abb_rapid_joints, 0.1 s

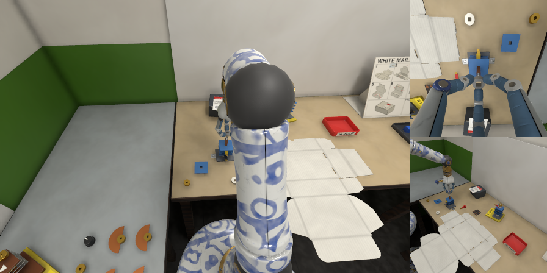R joints -5 22 -21 99 9 61 -66, 504 -88 152, 0 0 -100, 67 74 0, 20, tips 0 -18 147, 15 9 147, -16 9 146. Torso joints 486. Base. Head -15 47. Camera 17 131 690, 66 -17 -73, -26 -97 0
MoveAbsJ [-5.1,21.7,-20.7,98.6,8.7,61.4,-66.2], vmax, fine, tool0;
g_MoveTo 19.6;
Set_thumb [0.0,-17.9,146.6];
Set_index [15.3,8.6,146.6];
Set_middle [-15.6,8.9,146.4];
Set_torso [486.4];
Set_base [0.0,0.0,0.0];
Set_head [-14.8,47.1];

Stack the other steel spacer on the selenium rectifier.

MoveAbsJ [-4.8,22.4,-20.3,99.4,8.9,59.9,-67.2], vmax, fine, tool0;
g_MoveTo 5.0;
Set_thumb [0.0,-13.1,144.5];
Set_index [7.3,5.6,143.6];
Set_middle [-7.6,5.9,143.4];
